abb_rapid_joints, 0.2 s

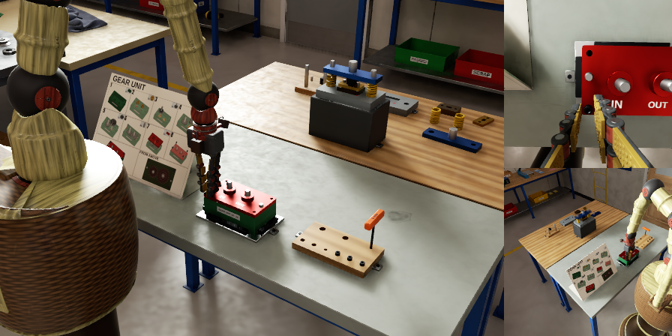R joints 14 14 49 104 0 13 158, 432 -98 98, 1 0 -100, 14 -99 0, 19. Torso joints 415. Base. Camera -575 -1124 981, 66 56 -50, 65 -76 0
MoveAbsJ [13.9,13.8,48.7,104.1,0.0,12.6,158.2], vmax, fine, tool0;
g_MoveTo 18.9;
Set_torso [415.0];
Set_base [0.0,0.0,0.0];

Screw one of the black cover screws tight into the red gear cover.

MoveAbsJ [14.0,13.6,48.7,104.2,1.0,12.9,126.1], vmax, fine, tool0;
Set_base [0.0,0.1,0.0];
